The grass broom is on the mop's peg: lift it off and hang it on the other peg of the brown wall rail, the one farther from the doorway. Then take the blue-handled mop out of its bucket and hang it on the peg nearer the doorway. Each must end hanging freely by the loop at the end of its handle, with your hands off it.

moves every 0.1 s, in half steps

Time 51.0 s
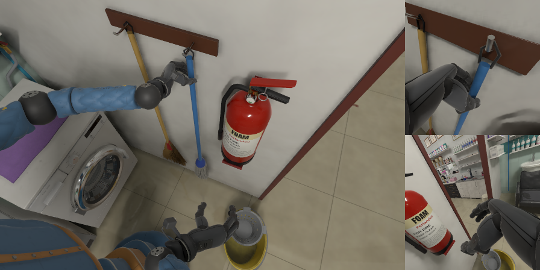C563 R509680282517561577598500479065t516506624i527587625m506587625r484588621e513599214 L489662392573561531538501407029t517475624i526430625m506429624r486436620e386634342

Lt500507500i500495500m500496500r499489501
Lt500502500m500501500r500495501
L494496495t500501500m500501500r500497501
L486494491
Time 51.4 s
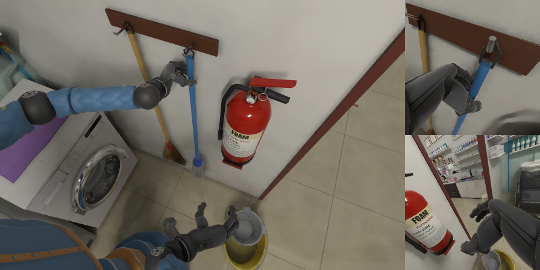C563 R509680282517561577598500479065t516506623i527587625m506587625r484588621e513599214 L488662391573561531538501407035t517479624i526428625m506427624r485428621e386635342

L475490483t500503500i500497500m500497500r500496500
L462486477
L449482473t500505500i500495500m500495500r500495500e457496515
L441480467t500505500i500495500m500495500r500495500e446494516
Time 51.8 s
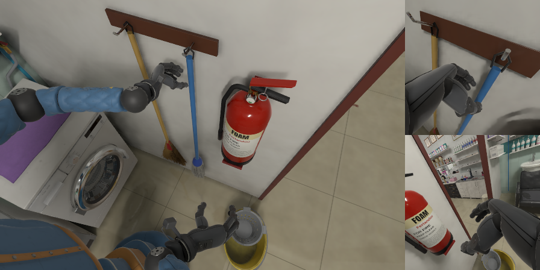C563 R509680282517561577598500479065t516506623i527587625m506587625r484588621e513599214 L479659387573561531538501408043t517483624i526424625m506423625r485423621e377635344

L436480462e443496512
L436480462t500506500i501494500m500494500r499494500e444496510
L439480466t500504500i500496500m500496500r500496500e449494509
L446484469t500507500i501494500m500494500r499493500e455494505
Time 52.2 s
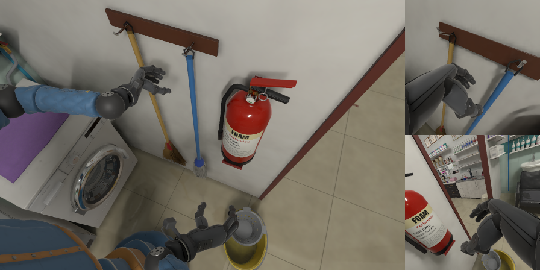C563 R509680282517561577598500479065t516506623i527587625m506587625r484588621e513599214 L467656380573561531538501408054t517488624i527418625m506418625r484418621e364634347

L459486475t500503500i500497500m500497500r500497500e467492504
L471490482t500505500i500496500m500496500r500496500
L484494488
Li500498500
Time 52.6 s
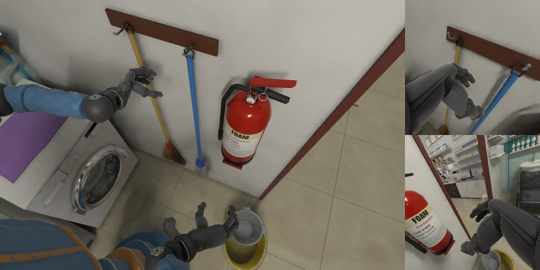C563 R509680282517561577598500479065t516506624i527587625m506587625r484588621e513599214 L460654377573561531538501407063t517493624i527414625m506414625r484413621e358632348

Lm500499500
hold
hold
hold
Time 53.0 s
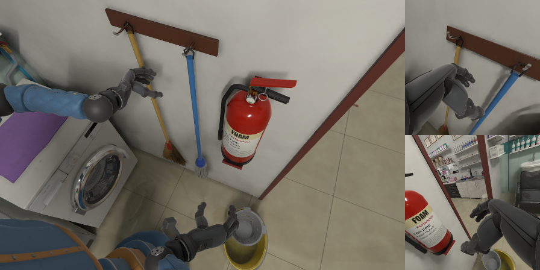C563 R509680282517561577598500479065t516506623i527587625m506587625r484588621e513599214 L460654377573561531538501407065t517494624i527413625m506413624r484413621e358632348

hold
hold
hold
hold
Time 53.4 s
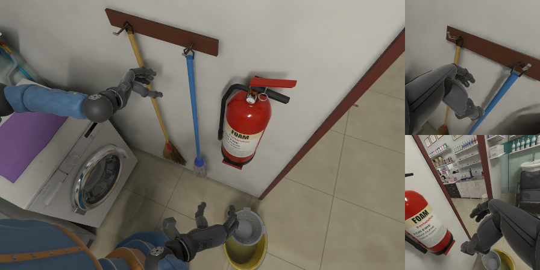C563 R509680282517561577598500479065t516506623i527587625m506587625r484588621e513599214 L460654377573561531538501407065t517494624i527413625m506413624r484413621e358632348

hold
hold
hold
hold
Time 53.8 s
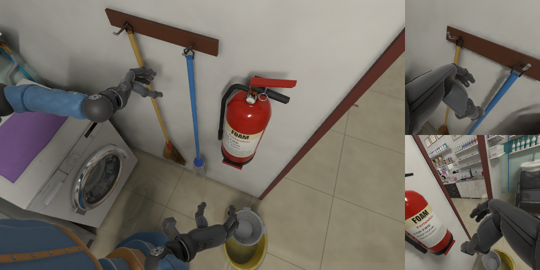C563 R509680282517561577598500479065t516506623i527587625m506587625r484588621e513599214 L460654377573561531538501407065t517494624i527413625m506413624r484413621e358632348

hold
hold
hold
hold
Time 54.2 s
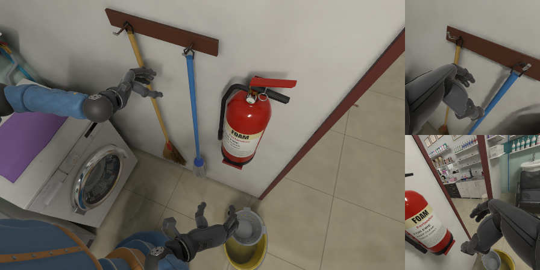C563 R509680282517561577598500479065t516506623i527587625m506587625r484588621e513599214 L460654377573561531538501407065t517494624i527413625m506413624r484413621e358632348

hold
hold
hold
hold
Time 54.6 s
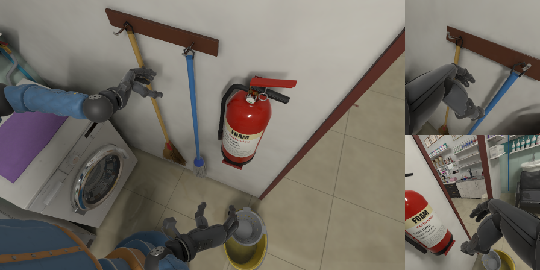C563 R509680282517561577598500479065t516506623i527587625m506587625r484588621e513599214 L460654377573561531538501407065t517494624i527413625m506413624r484413621e358632348

done
